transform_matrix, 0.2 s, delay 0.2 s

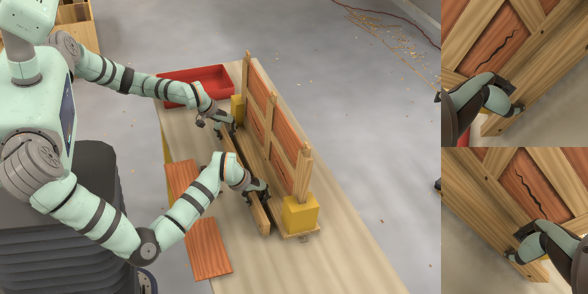R 556 -89 40, -1 0 -100, 99 14 -1, 15, tips 13 26 104, 17 53 105, 3 54 105. L 514 207 41, 0 0 -100, -99 -14 0, 15, tips 12 -25 104, 17 -53 105, 3 -53 104. Base. Camera 335 -989 1075, 10 74 -67, 99 -14 0
right matrix: -0.142 0.990 -0.007 0.556 0.990 0.142 -0.001 -0.089 0.000 -0.007 -1.000 0.040; gripper: 0.015; thumb: 0.013 0.026 0.104; index: 0.017 0.053 0.105; middle: 0.003 0.054 0.105
left matrix: 0.135 -0.991 -0.004 0.514 -0.991 -0.136 0.002 0.207 -0.002 0.004 -1.000 0.041; gripper: 0.015; thumb: 0.012 -0.025 0.104; index: 0.017 -0.053 0.105; middle: 0.003 -0.053 0.104
base: 0.000 0.000 0.000

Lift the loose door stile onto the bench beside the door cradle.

right matrix: -0.141 0.990 -0.006 0.555 0.990 0.141 0.001 -0.089 0.002 -0.005 -1.000 0.033; gripper: 0.000; thumb: 0.013 0.031 0.103; index: 0.017 0.050 0.104; middle: 0.003 0.051 0.105
left matrix: 0.133 -0.991 -0.001 0.514 -0.991 -0.133 0.001 0.208 -0.001 0.000 -1.000 0.034; gripper: 0.000; thumb: 0.012 -0.030 0.103; index: 0.017 -0.049 0.104; middle: 0.003 -0.051 0.104
